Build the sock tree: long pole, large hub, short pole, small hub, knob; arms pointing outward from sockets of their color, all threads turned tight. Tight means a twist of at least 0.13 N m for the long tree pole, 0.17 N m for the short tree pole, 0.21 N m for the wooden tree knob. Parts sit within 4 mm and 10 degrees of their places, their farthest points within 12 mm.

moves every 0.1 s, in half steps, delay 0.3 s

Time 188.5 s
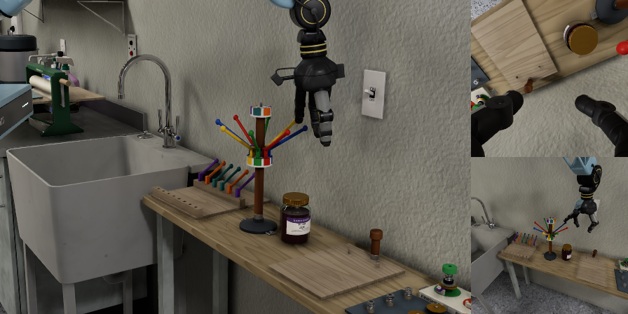C514 R551576609514599502487500599063t500456675i530625657m500542677r470625657e440449601

R564584473504452495500
R561586474504468495500
R556590476501484496500
R551590478
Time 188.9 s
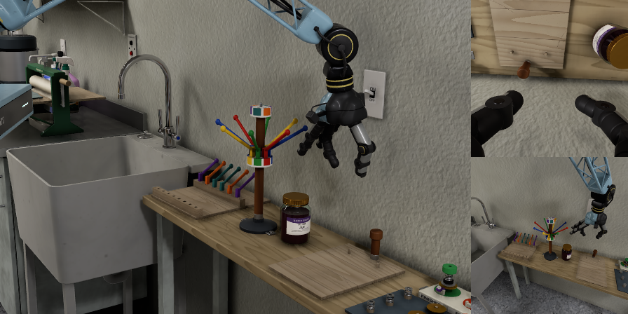C514 R565593602515598511442499581063t500456675i530625657m500542677r470625657e452468585

R540584483
R529574485
R517552489
R508532495
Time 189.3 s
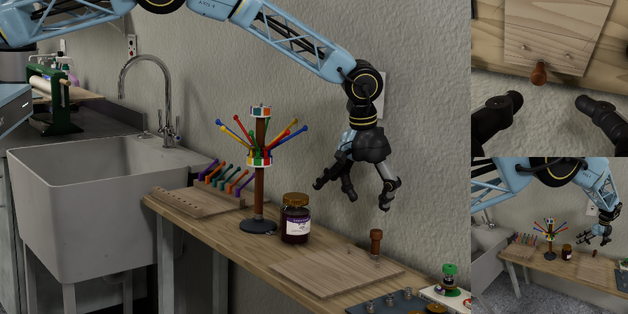C514 R577612596514598514433499574063t500456675i530625657m500542677r470625657e462491579

R504514500
hold
hold
hold
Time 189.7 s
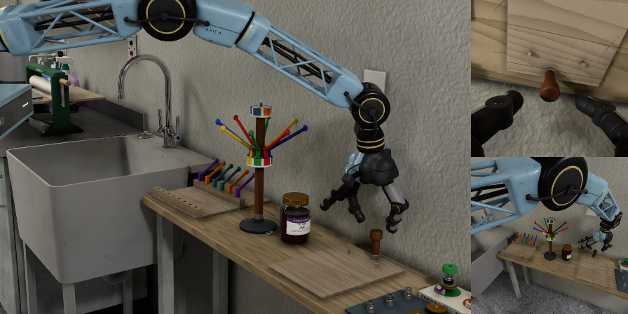C514 R580622594515598514433499575063t500456675i530625657m500542677r470625657e466505579

hold
R499512504t500501500
R500524506t500504500m500496500
R502532507t500508500m500493500
R504528506501500498500t500505500m500495500
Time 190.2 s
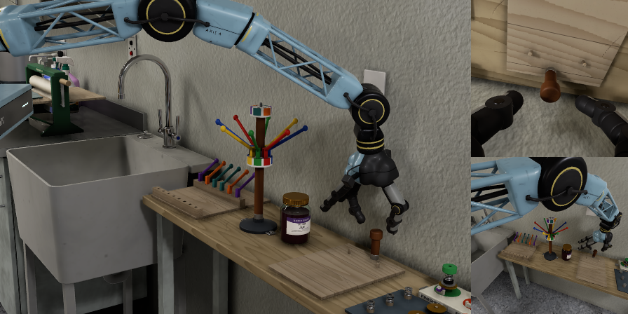C514 R581622594515598514434500575063t500456675i530625657m500542677r470625657e466505579

R503516503t500505500m500496500
Rt500505500m500496500
hold
Rt500502500i500499501m500497500
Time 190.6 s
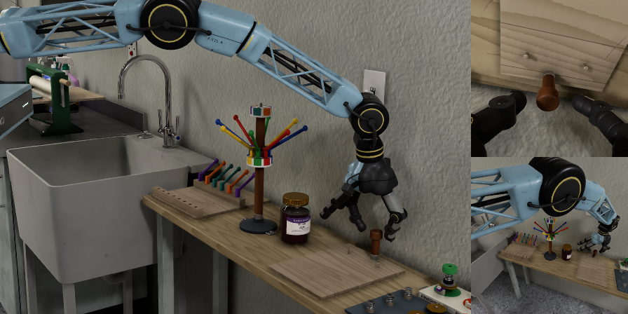C514 R581628595515598514434500575053t500461676i530625657m500537678r470625657e467509580

R498502499i500500499m500500501
R499504497t500503500i500500499m500497500
R501506498501500503500t500505500i500501499m500496500
Rm500495500
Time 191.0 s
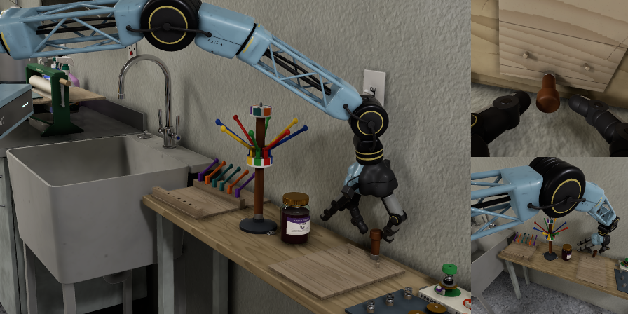C514 R581628595516598514434500575046t500465676i530625657m500534678r470625657e467510580

R500502500500500500500t500504500m500495500
Rt500504500i500499501m500496500
Rt500504500m500495500
Rt500504500m500495500
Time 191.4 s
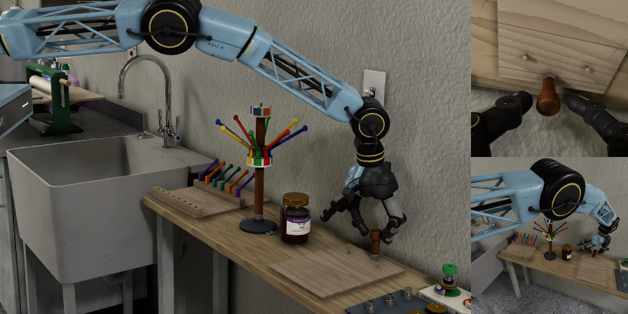C514 R581629595515598515434499575039t500468676i530626656m500530678r470625657e467512580

R500498500t500504500
R500482500t500504500m500495500
R499464502t500504500m500495500
R488444508t500504500
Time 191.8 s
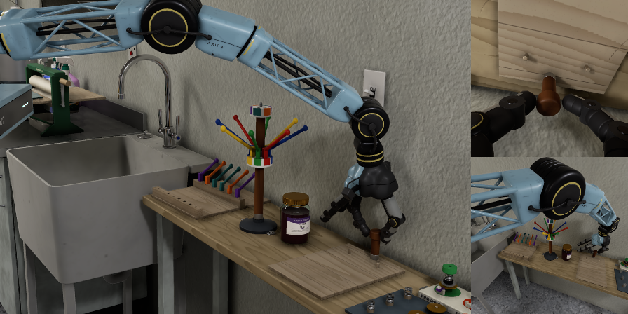C514 R581629595515598514434499575030t500472676i530625657m500525678r470625657e467511580

R477432515t500504500m500495500
R468420522500494500500t500504500m500495500
R460412526499488502500t500504500m500495500
R455410528499484502500t500504500m500495500e469406503
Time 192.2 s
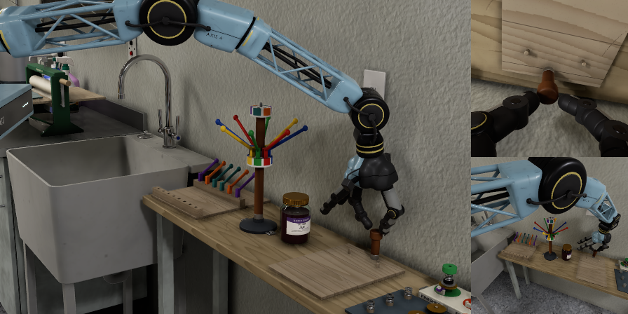C514 R580622596515598514434499575021t500476676i530625657m500520678r470625657e466505580

R452410531499480502500t500504500m500495500e465410502
R449412532501476503500t500504500m500495500e462418499
R449414532501474503500t500504500m500495500e461426496
R449416534501472503500t500504500m500495500
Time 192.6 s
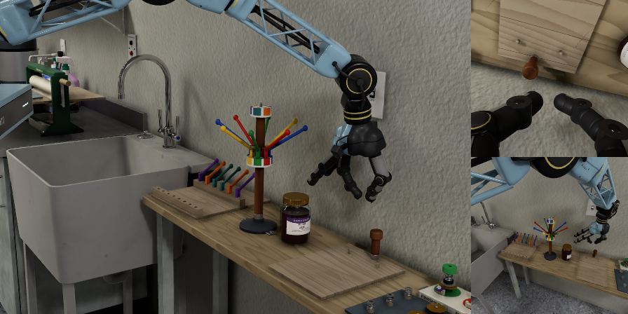C514 R572604601515598515428500570011t500480676i530625657m500515678r470625657e460484580

R448416536499472502500t500504500m500496500
R445418537499472502500t500504500
R445418539501470503500t500504500
R445420539501468503500t500505500
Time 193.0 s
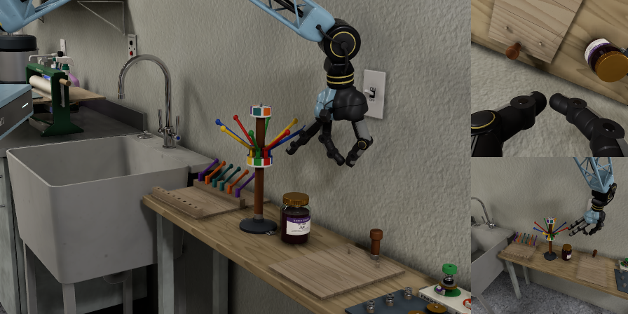C514 R561586608512598517417500555001t500485676i530625657m500509678r470625657e451467579

R442424540501468503500t500504499i500499501m500492497r500499501
R440426546499470502500t500502499i500494505m500494498r500495504
R439428548499470502500t500502498i500493506m500494497r500494505
R441432550501470503500i500493506r500494505
